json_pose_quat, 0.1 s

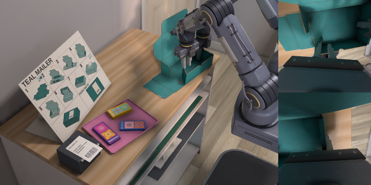R 473 -183 21, 1 -1 -100, -17 -99 0, 9. L 461 2 86, -1 -13 -99, -39 -91 13, 20. Base. Camera -83 1233 1040, 42 -63 -65, -83 -55 0
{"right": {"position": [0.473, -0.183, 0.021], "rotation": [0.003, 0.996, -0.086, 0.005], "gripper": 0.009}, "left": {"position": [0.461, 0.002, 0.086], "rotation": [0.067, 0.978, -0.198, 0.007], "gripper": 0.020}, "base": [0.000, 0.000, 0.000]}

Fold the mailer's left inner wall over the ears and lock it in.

{"right": {"position": [0.476, -0.183, 0.011], "rotation": [-0.007, 0.997, -0.078, 0.003], "gripper": 0.000}, "left": {"position": [0.491, 0.048, 0.102], "rotation": [0.099, 0.944, -0.313, 0.036], "gripper": 0.060}}
